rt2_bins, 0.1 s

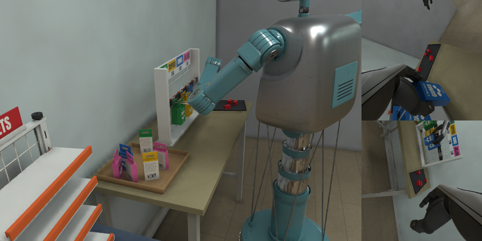R 358 -438 152, 44 -28 -85, 59 80 4, 24, tips 15 20 124, 15 74 126, 6 43 74. L 463 108 177, 30 17 -94, -50 87 0, 54, tips 15 -13 124, 23 -82 126, 7 -82 125. Base. Camera -626 1159 703, 72 -57 -40, -63 -78 -4

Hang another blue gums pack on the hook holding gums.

0 128 128 128 128 128 128 191 128 128 128 128 128 128 128 128 128 134 132 128 128 128 129 151 128 128 128 128 128 128 128 128 128 128 128 128
